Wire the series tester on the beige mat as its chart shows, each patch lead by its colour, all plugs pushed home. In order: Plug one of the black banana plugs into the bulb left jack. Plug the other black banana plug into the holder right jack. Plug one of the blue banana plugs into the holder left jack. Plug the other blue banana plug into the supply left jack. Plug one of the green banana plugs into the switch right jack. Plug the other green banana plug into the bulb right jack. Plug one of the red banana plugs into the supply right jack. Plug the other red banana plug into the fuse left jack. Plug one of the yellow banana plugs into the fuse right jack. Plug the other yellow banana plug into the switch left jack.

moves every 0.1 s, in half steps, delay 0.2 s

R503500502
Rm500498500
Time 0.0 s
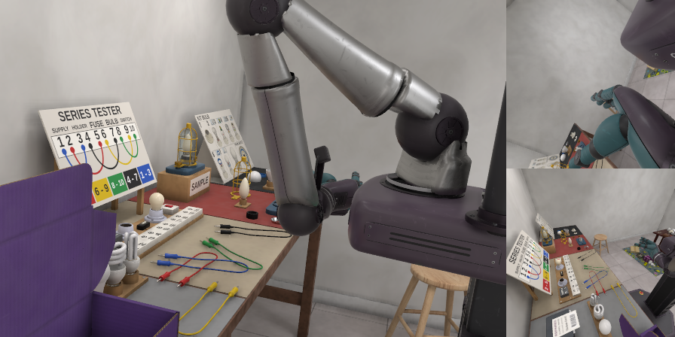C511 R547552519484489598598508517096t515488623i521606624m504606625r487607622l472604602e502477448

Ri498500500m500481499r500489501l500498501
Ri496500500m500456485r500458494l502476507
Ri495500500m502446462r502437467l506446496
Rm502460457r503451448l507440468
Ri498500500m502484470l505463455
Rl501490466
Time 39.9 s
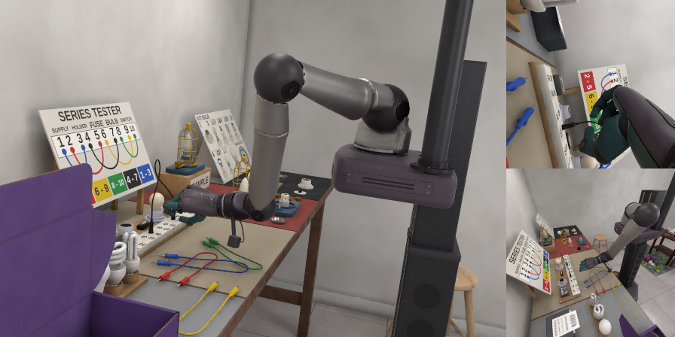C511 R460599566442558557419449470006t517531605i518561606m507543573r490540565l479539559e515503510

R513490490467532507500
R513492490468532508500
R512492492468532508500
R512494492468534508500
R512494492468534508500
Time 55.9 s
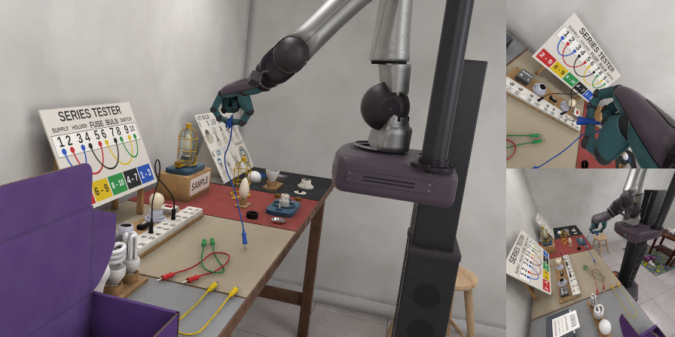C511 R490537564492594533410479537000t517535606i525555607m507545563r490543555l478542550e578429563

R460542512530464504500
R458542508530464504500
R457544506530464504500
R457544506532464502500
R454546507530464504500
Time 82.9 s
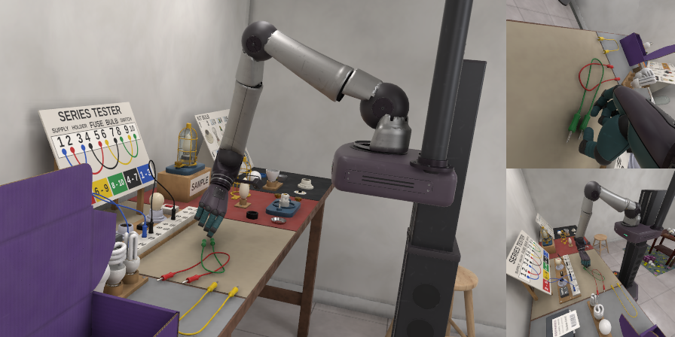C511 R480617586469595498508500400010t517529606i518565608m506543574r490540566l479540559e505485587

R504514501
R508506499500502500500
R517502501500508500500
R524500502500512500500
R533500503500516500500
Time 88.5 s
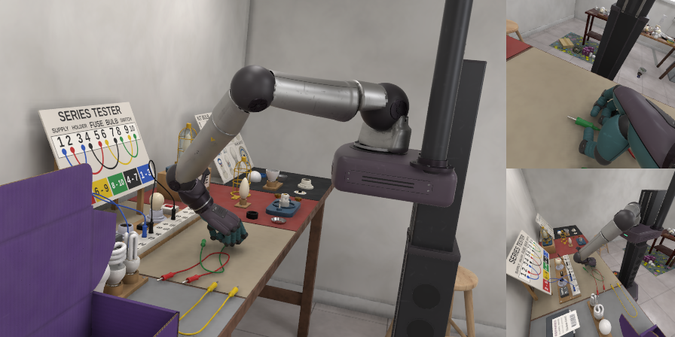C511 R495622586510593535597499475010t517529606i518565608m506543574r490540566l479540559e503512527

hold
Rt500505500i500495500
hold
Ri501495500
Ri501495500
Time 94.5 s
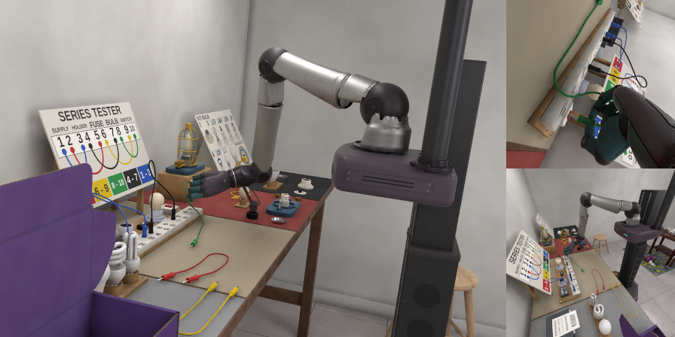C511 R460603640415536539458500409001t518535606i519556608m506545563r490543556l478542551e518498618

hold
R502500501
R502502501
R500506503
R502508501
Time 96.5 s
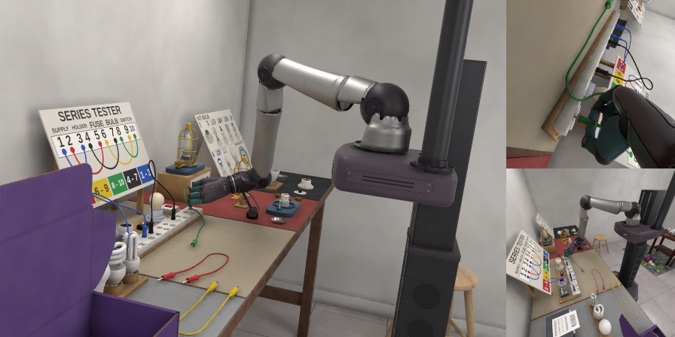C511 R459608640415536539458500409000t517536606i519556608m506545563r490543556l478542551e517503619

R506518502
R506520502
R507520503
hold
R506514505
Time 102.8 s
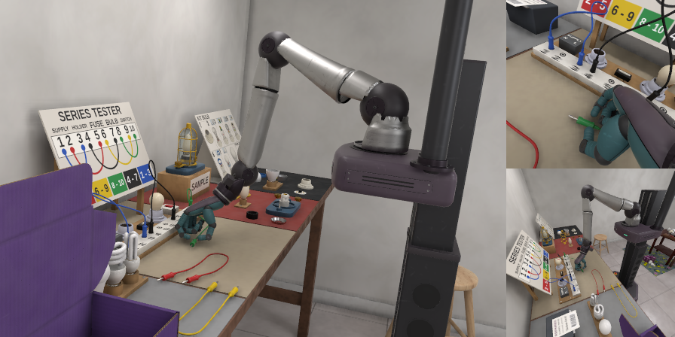C511 R471622583497593464401501511009t517530606i518565608m507544575r490540566l479539559e516489612

hold
Rt500504500i500495500
hold
hold
Rt500502500i500495500
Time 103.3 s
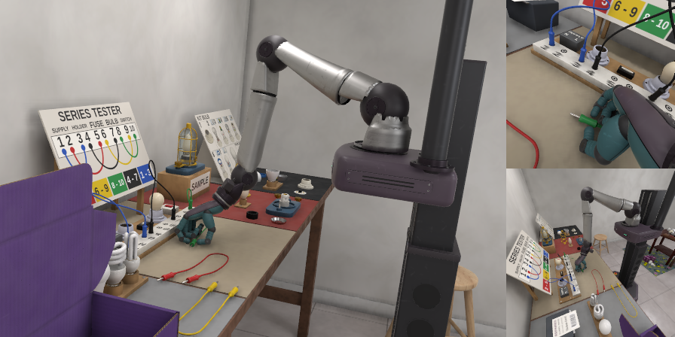C511 R472624583496593464401500511007t517532606i518562608m507544575r490540566l479539559e515491612

hold
Rt500502500i501495500
Rt500500499i500498499m500500499
Rt501506497i501494496m500500497r500500498l500500498
Rt501511494i502490493r500500497l501500497
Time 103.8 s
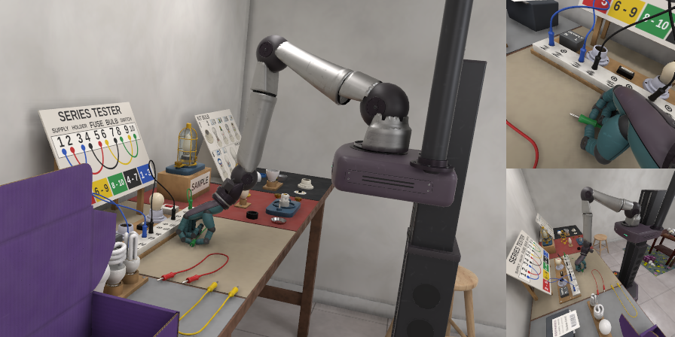C511 R471624583496593464401500511002t517534606i518558608m507544575r490540566l479539559e515491612

Rt501509495i502491495m500500497r500500497
Rt501506498i501494498m500500497r500500497l501501497
Rt501504499i501495499m500500497r500500497
Rm500500497l500500498
Rm500500497r500501497l500500498
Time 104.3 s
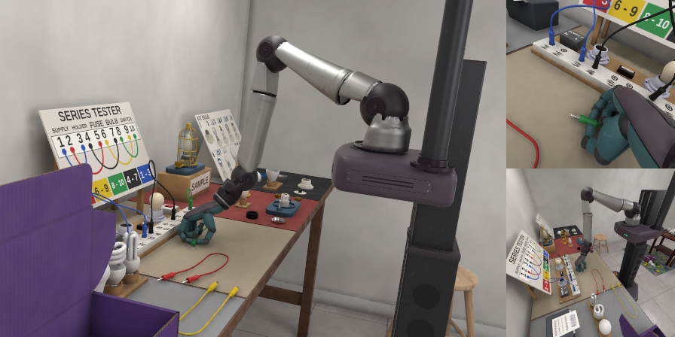C511 R472624583496593464401500511000t518535605i519557607m507544570r490540562l479540555e515491612

Rt501506497i501494497m500500497l500500498
R501500498t501508496i501493496m500500497r500501497l500501498
R501498498t501506497i501494497m500500497l500501498
R502480501t500505498i500495498r500501498
R499460504502500501500m500501498l500501499
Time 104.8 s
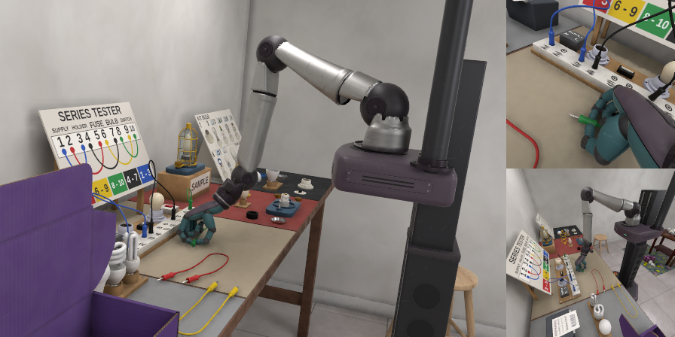C511 R472624583496593464401500511000t518535605i519557607m507544565r490541558l478540552e515491612

R497436513507494508500r500501499
R494424521511488512500
R493426528519480518500
R492434529524476522500
R493448528527474524500
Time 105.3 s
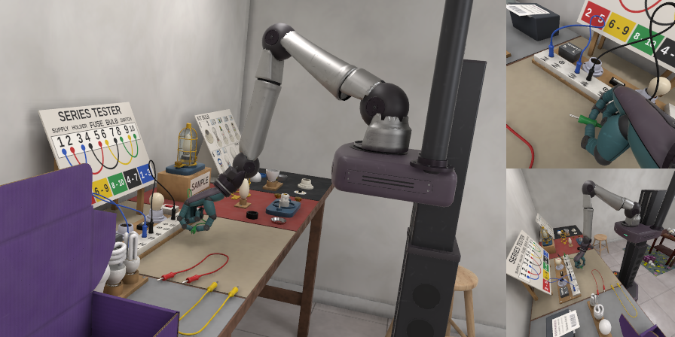C511 R471613585494595468400495507001t517535606i518557608m507545563r490542556l478542551e518483611

R493458525527472524500
R494466523527472524500
R496470525527472524500
R494474523526472526500
R494476523526472526500
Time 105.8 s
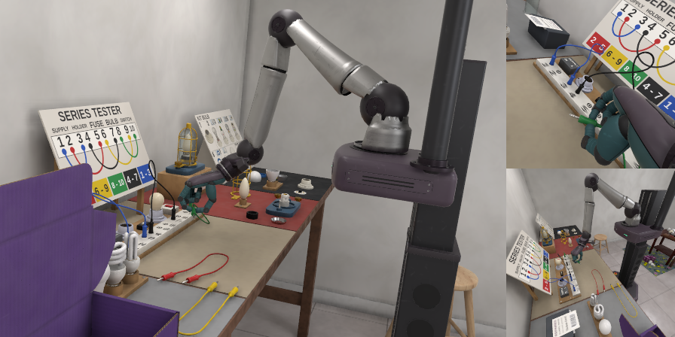C511 R468603592481597485404479484001t517535606i518557608m507545563r490542556l478542551e522474608

R494478523528472525500
R494478526528472525500
R494480526528472525500
R493482525526472526500
R493486525527472524500
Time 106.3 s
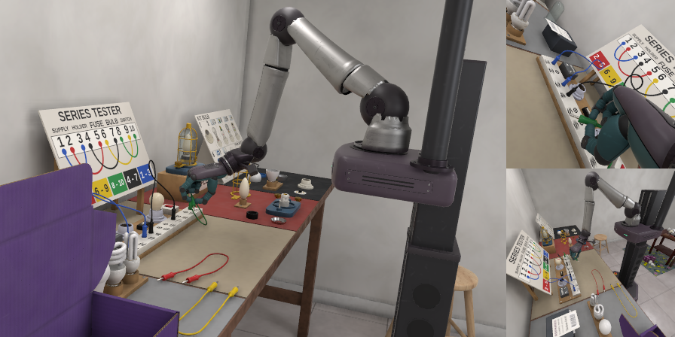C511 R466598598464593500415467458001t517535606i518557608m507545563r490542556l478542551e523472608

R493488525527472524500
R493490525527472524500
R494490523526472526500
R494492523526472526500
R493494525527472527500
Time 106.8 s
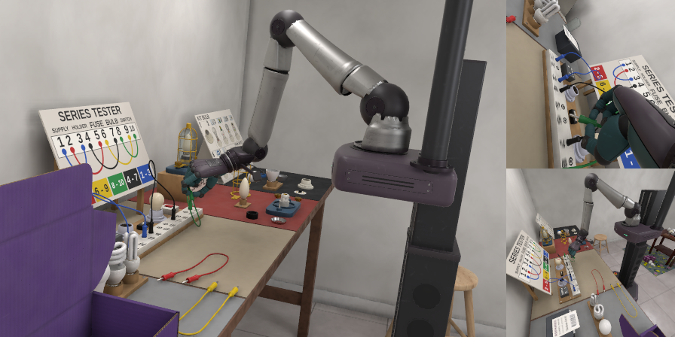C511 R463595604446584508433464435001t517535606i518557608m507545563r490542556l478542551e523474610

R493498522528472525500
R493500522528472525500
R493500522527472524500
R494502521527472524500
R493502518526472526500
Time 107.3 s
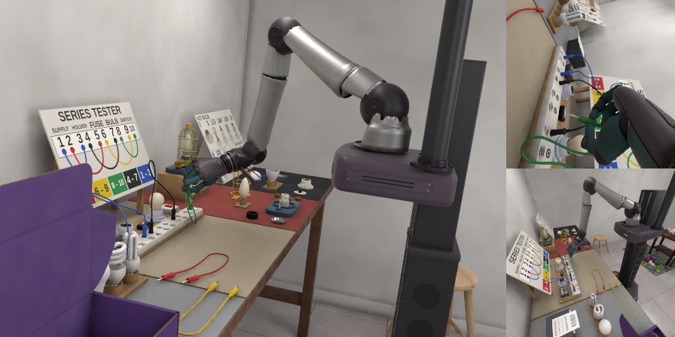C511 R461593609429570511456469415001t517535606i518557608m507545563r490542556l478542551e522478612

R493504518527472527500
R493506518527474527500
R492508519528474525500
R491512518527472524500
R489516520527472524500
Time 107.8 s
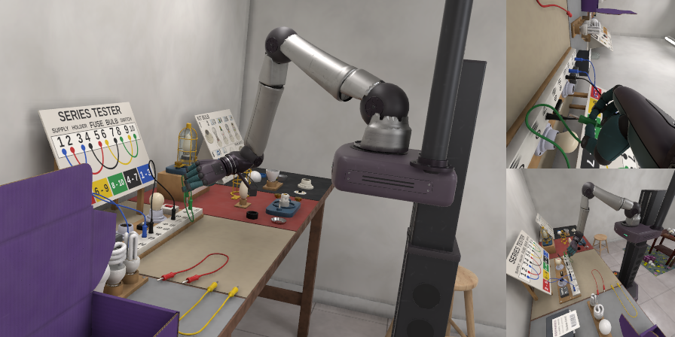C511 R458594613415552507481482404001t517535606i518557608m507545563r490542556l478542551e521484615

R487526520524476522500
R485534519519480518500
R486542514513488510500
R491544508506494505500
R496532505t501506498i502493497r499501500
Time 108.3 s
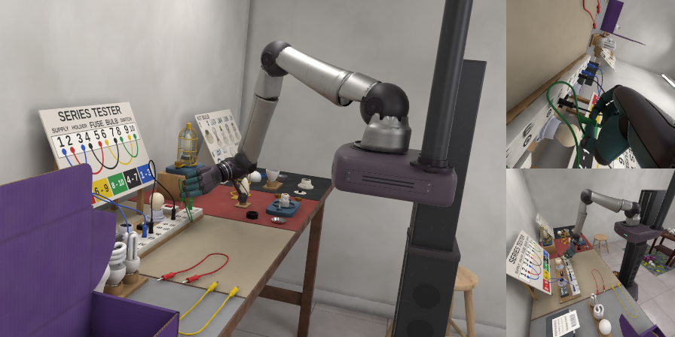C511 R455598617407537499501498400001t517535606i518557608m507545563r490542556l478542551e519494618

hold
hold
R501498498
hold
hold
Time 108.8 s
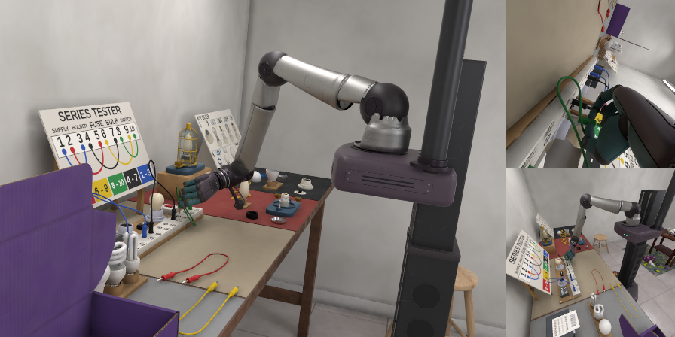C511 R454604618407536498502500400001t517535606i520556608m507545563r489543556l478542551e518501619

hold
R500502497
R497506495
R497508495
R500508497
R501508498
R503510500
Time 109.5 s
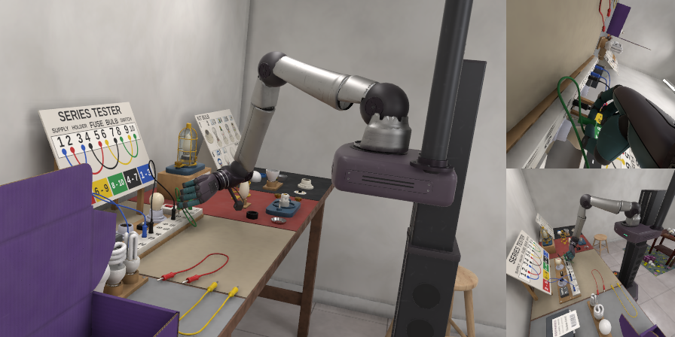C511 R453605618407536498502500400001t517535606i520556608m507545563r489543556l478542551e517501619

hold
R503504500
hold
hold
R502504504t501508497i500492496
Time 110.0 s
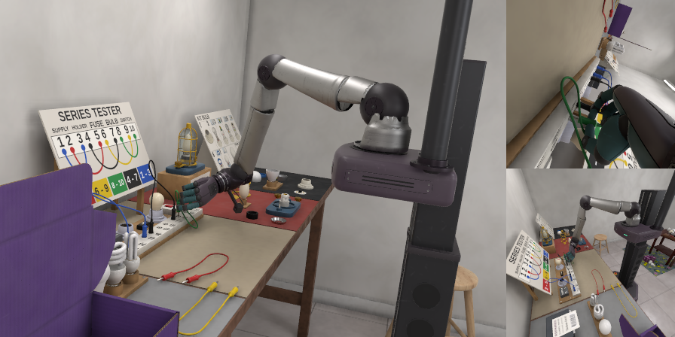C511 R453606618407536498502500400001t517535606i520556608m507545563r489543556l478542551e517503619

R502512507t501508496i500492495
R504516508
R503516505t502509496i502491495
R505516504t502511495i502489494
R503514502t502512494i503488493
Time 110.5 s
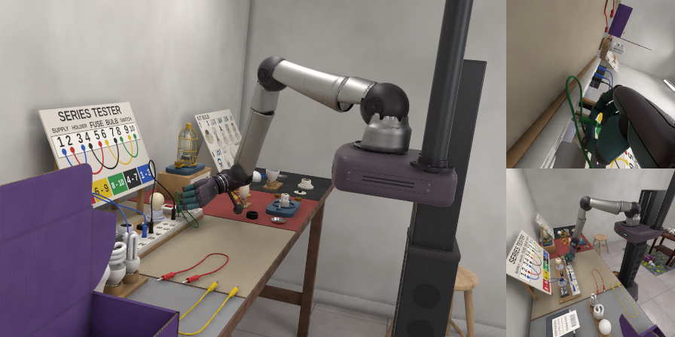C511 R453608619407536498502500400001t517535606i518556608m507545563r489543556l478542551e517505619

R503514502t502514493i503486492
R503516502t502515492i503485491
R503516502t503517491i504483489
R505516504
R506514505
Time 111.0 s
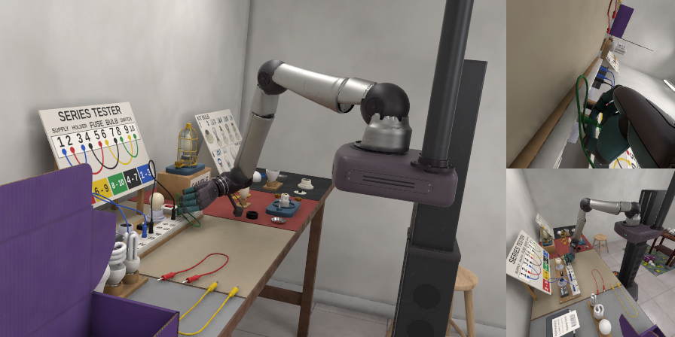C511 R453610619407536498502500400000t516536605i518557608m507545563r489543556l478542551e517507620

R506510505
R506510502
R504508498
R504506498
R504500498
R503496500
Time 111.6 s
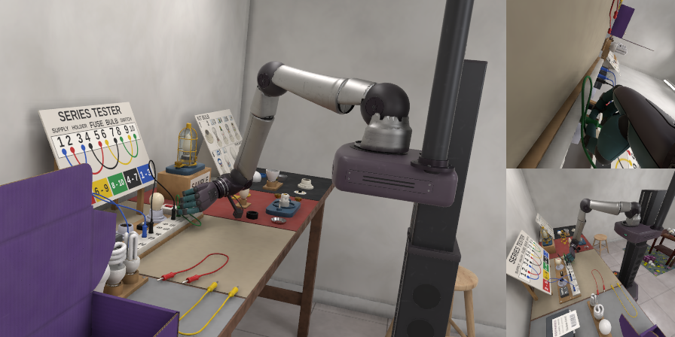C511 R453611619407536498502499400000t516536605i518557608m507545563r489543556l478542551e517508620

R501494498
hold
Rt502515492i503485491r500500499
Rt501510495i502489494
Rt501507497i502491496
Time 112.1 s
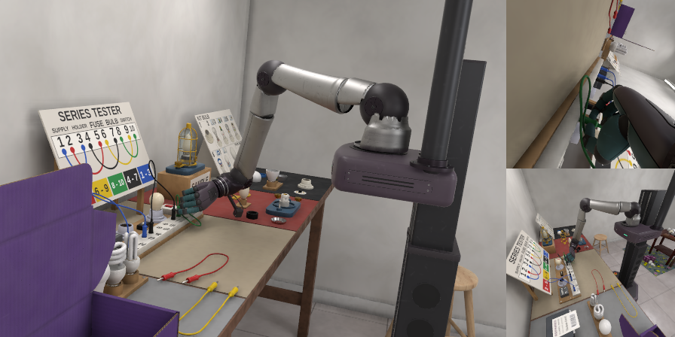C511 R453610619407536498502500400000t518536606i518557608m507545563r489543556l478542551e517507620

Rt501508496i502491495
Rt501509495i502490494
Rt501506497i501494496m500499502r500499502l500499501
R504498498t500500499i500501498m500499506r500498507l500499503
R518492494t500493502i499509500m500497509r500498506l501498507
R536484487498502499500t500495501i499507500m500499508l501499504
R551474474491508495500t499491499i498510500m499501506r500500502
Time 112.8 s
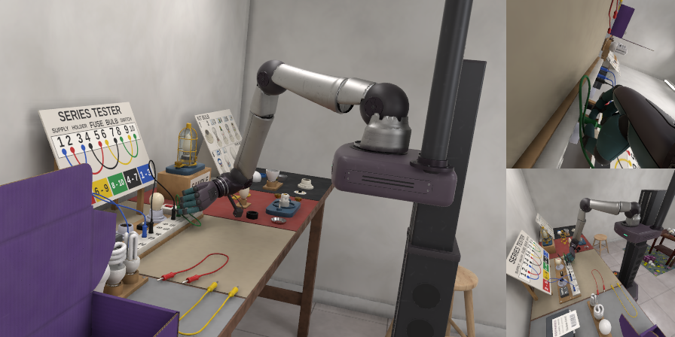C511 R453610619407536498502500400001t518535606i519557608m507544565r490541558l478541552e517507620

R554468461483516492500t499495499i499505500r500500502l500500502
R547468451476524488500t499494500i499506500
R536472445473528486500r500500502
R528476446471530485500r500500502l501500501
R521478448470530486500t500501500i500499500l501499501
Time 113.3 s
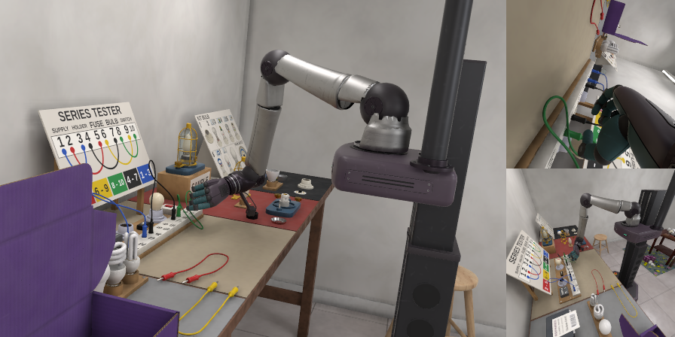C511 R462605613408540503493492401017t517525606i517569608m506544574r490540564l478540558e519499620

R517480450468530485500t500504499i500496499m500500499l501500500
R513482449468530485500t501505500i501495500m501500500l500500501
R512484450470530483500i501495500
R510486449471530485500
R510486446468530485500t500501500i500498500
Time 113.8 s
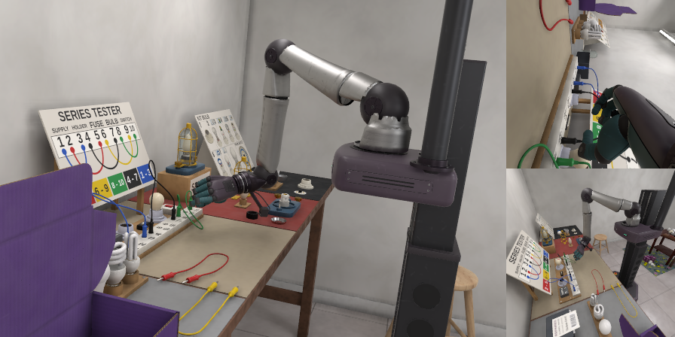C511 R467601602416552513469472409015t517526606i517568608m506544574r490540566l479539559e521492620

R508486445468530485500t500502500
R506486444468532485500t500502498i501495498m500500499r500500499l500500499
R506488444471532485500t500501500i500499500m499500500r500500501l501500500
R506490441471530485500i500501500
R503490441471530485500r500500501
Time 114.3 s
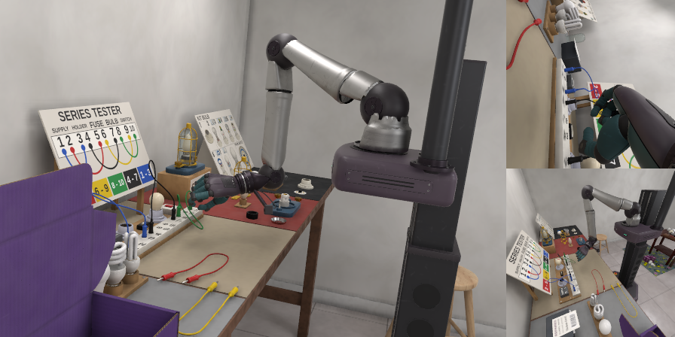C511 R469599591426565517445458428009t518529606i518564607m507544574r490540566l478539560e522488619

R503492441468530485500e495504496
R503492441468532485500e494506495
R503494441468532485500e491510495
R502494443471530485500
R499496443471530485500
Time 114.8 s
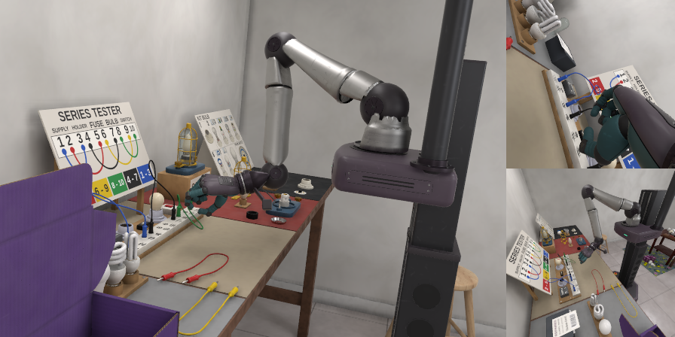C511 R470598578439578517425452454010t517530607i518565607m506544574r490540567l479539560e521488617

R501498442470530486500
R499498443468532485500
R501500444468532485500
R500500446470530483500
R501502447470530483500
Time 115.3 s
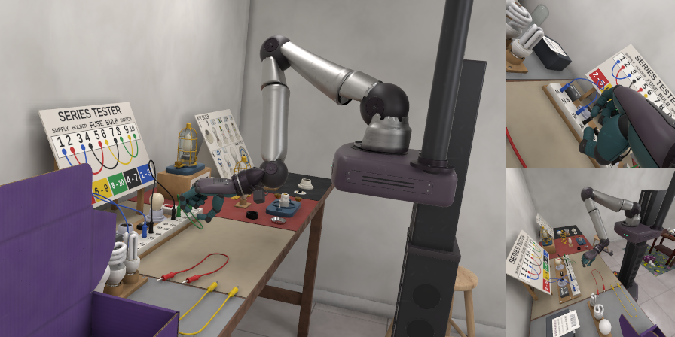C511 R470597565452587510413454485010t517530607i518565607m506544574r490540567l479539560e517491615

R499502450471530485500e487526494
R499506450470530486500e485532496
R499506453470530486500e487534494
R498508455468532485500e487532494
R499508456470532483500e488534496
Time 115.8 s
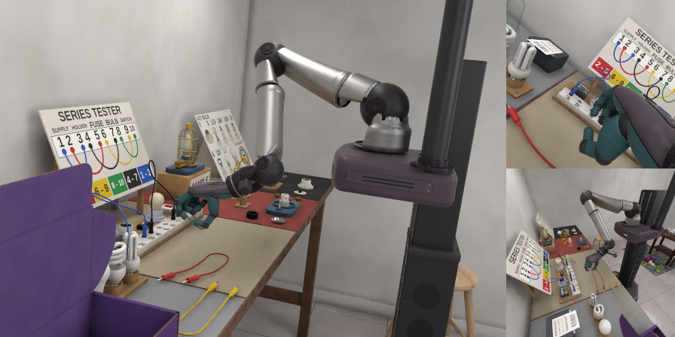C511 R471599553465594499408465516010t517530607i518565607m506544574r490540567l479539560e514496612

R498512455470530483500
R498514455471530485500
R497518452470530486500
R498522455473528486500
R498528455476524488500
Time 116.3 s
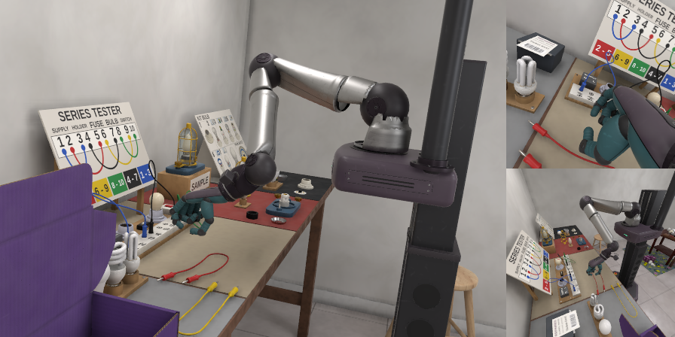C511 R470601542474595484412483544010t517530607i518565607m506544574r490540567l479539560e511504611

R499534463482518491500
R497536472488512496500
R498524483494506498500
R501512493
Re501510506
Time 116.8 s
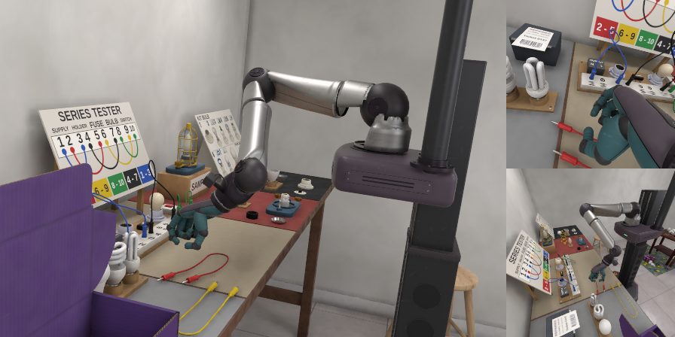C511 R469608533478594472420499560010t517530607i518565607m506544574r490540567l479539560e507514607

hold
hold
hold
R497510495
R490522487
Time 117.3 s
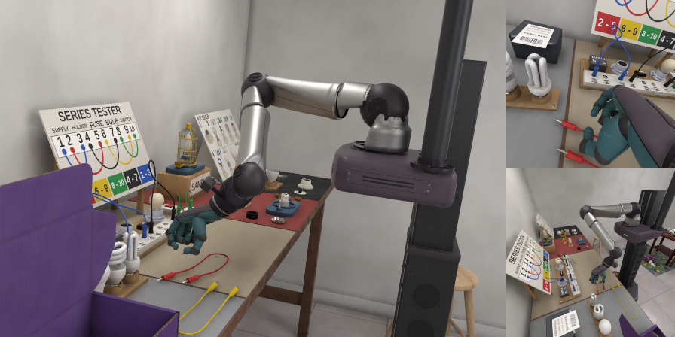C511 R469609532478593471420500561010t517530607i518565607m506544574r490540567l479539560e507517607

R483538479500498500500
R482548475
R482552478
R487550482
R493540489
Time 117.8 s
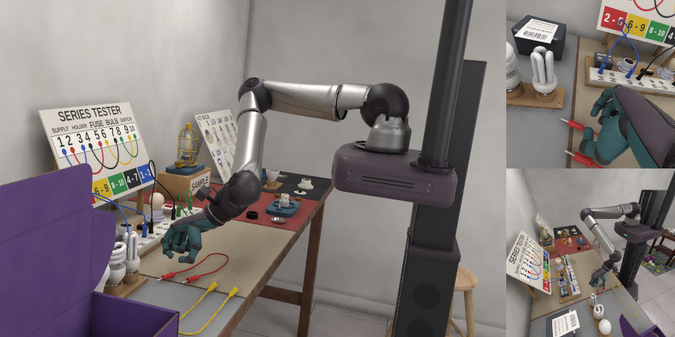C511 R466615529479593471420500560010t517530607i518565607m506544574r490540567l479539560e505521603

R499530494
R500516500
hold
Rt499499500
Rt499505500i500495500
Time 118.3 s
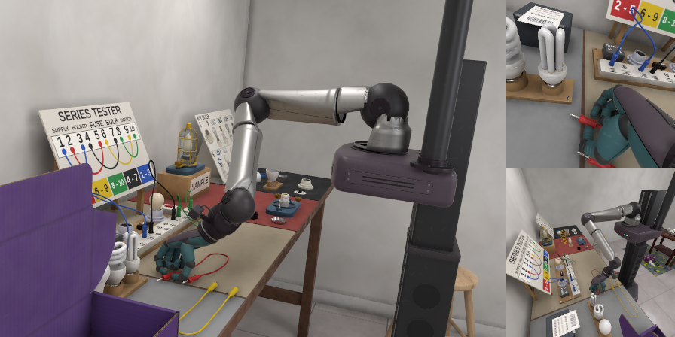C511 R464624526479593471420500560009t518530606i518565607m506544574r490540567l479539560e504527598

hold
hold
Ri501495500
hold
Rt500498500i500499500
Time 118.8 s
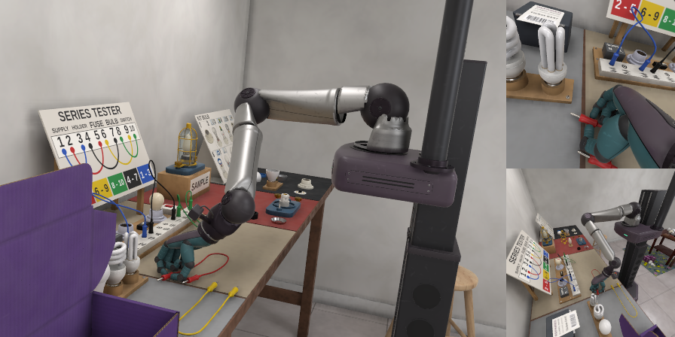C511 R464624526479593471420500560004t518534606i518561608m506544574r490540567l479539560e504527598

Rt500503498i500497498m500500499r500500498l500500499
Rt500508495i501492495m501500497r500500497l500500497
Rt501512494i502489494r500500497
Rt501508496i502492496m500500497r500500497l501500497
Rt501505498i501494498m500500497r500500497
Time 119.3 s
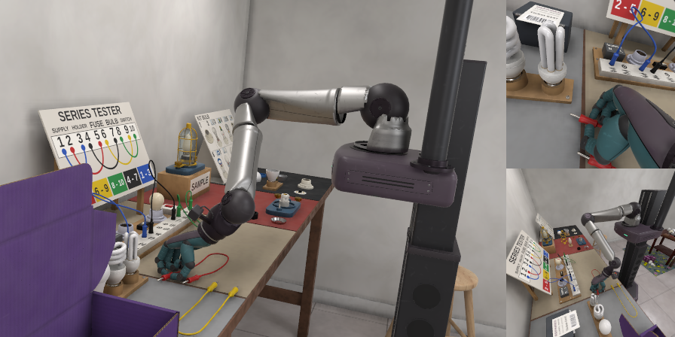C511 R464624526479593471420500560001t518535605i518558607m506544573r490540565l479539559e504527598

Rt500504499i500496499m500500497r500500497l501501498
Rm500500497r500500497l500500498
Rt500506498i501494497m500500497l500500498
R502498501t501508497i502492496m500500497r500501497l500500498e502502504
R500480503t501509496i502491495m500500497l500501498e504494511
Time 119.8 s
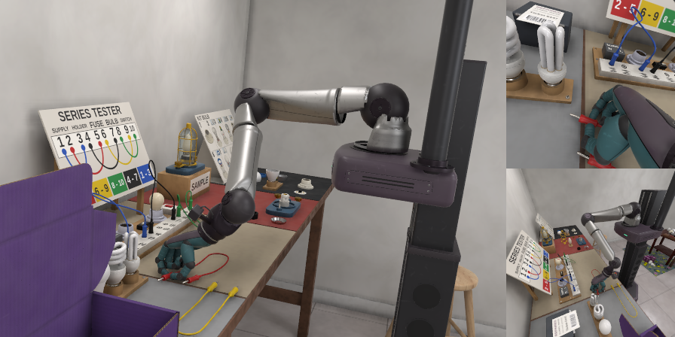C511 R464624526479593471420500560001t518535605i518558607m507544568r490540560l479540555e504527598

R499458504502498501500t501510495i502490494r500501498
R493434512508492503500t501506497i501493497m500501498r500501498l500501499
R487424520515484507500t501504498i500496498l500501499
R481428523524478509500r500501499
R481438523530472511500r499501499l500501499
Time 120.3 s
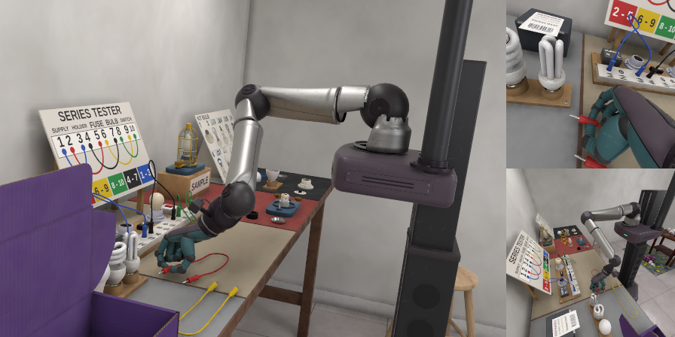C511 R464618527479594472419499559000t518535606i519557607m507544564r490541557l478541552e504523600

R483452522533470513500e499440492
R484460520534470515500t500506498i501494498
R485468522534470515500
R487470520533470513500
R487474520533470513500
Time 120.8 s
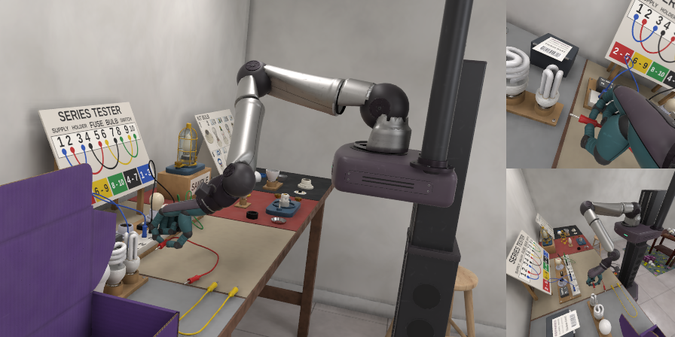C511 R459606532474596488410481539001t518535606i518557608m507545563r490542556l478542551e504508599

R485474519533468513500
R487478520533468513500
R485478522533470513500
R485480522533470513500t501507497i501494496r500501500e503472490
R484482520534470515500t501506497e503474492
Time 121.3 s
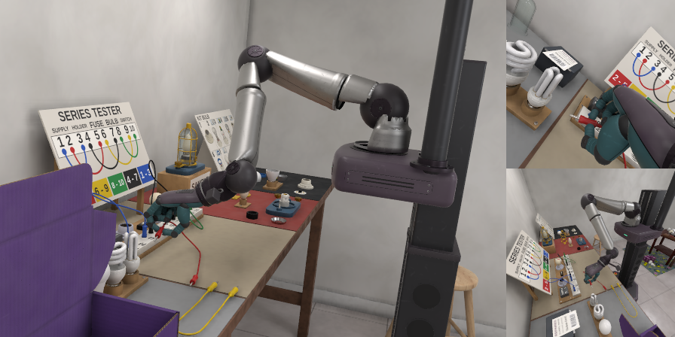C511 R455600537465594505407465510001t518535606i519557608m507545563r489542556l478542551e504498596

R485484522534470515500
R485486522533470513500t501507497
R485486522533470513500t501506497i501495497
R485488522533468513500
R487492520533468513500
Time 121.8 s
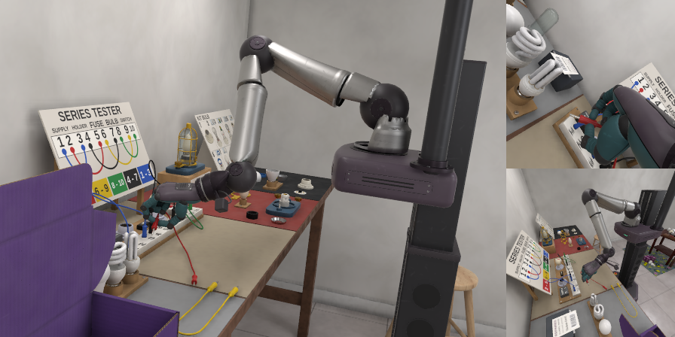C511 R451596542453586519412457479001t518535606i519557608m507545563r490543556l478542551e505492593

R487492520533468513500
R487494520533470513500
R487496520533470513500
R487498520533470513500
R487500520533470513500
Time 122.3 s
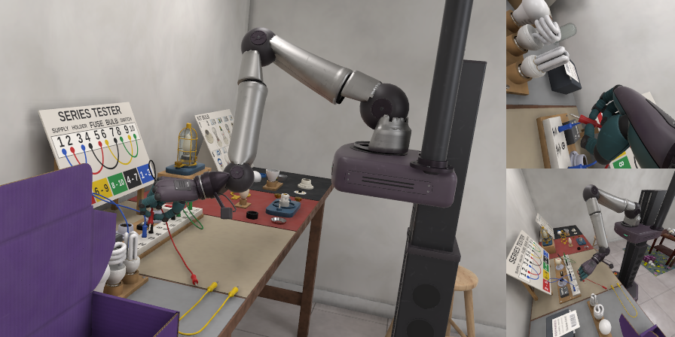C511 R447594546439575527426458448001t518535606i519557607m507545563r490543556l478542551e505488590

R488500518533468513500
R488502518533468513500
R491502518533468513500
R491504518533470513500e497504498
R489506517533470513500
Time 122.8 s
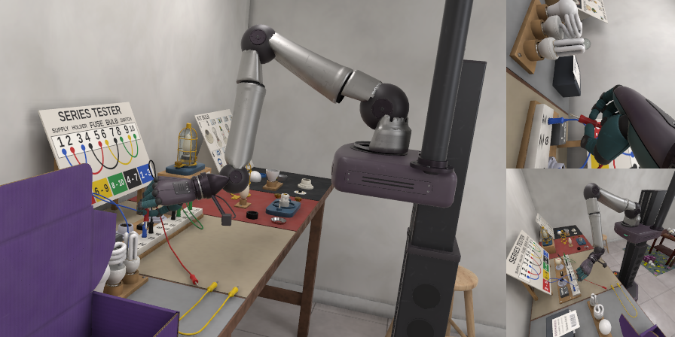C511 R443593550425560528445468423001t518535606i519557607m507545563r490543556l478542551e505486588

R489510517533470513500
R486512517533470513500
R486514517533470513500
R482522519528472512500
R482532519525476510500
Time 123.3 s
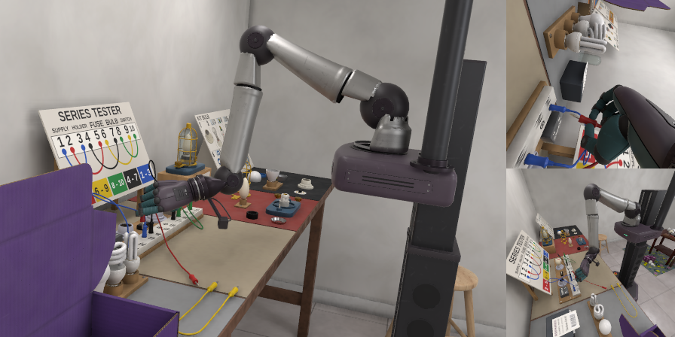C511 R439595554414545523468486407001t518535606i519557607m507545563r490543556l478542551e504487587

R485542516516486505500
R490542510
R496532505502498501500
hold
hold
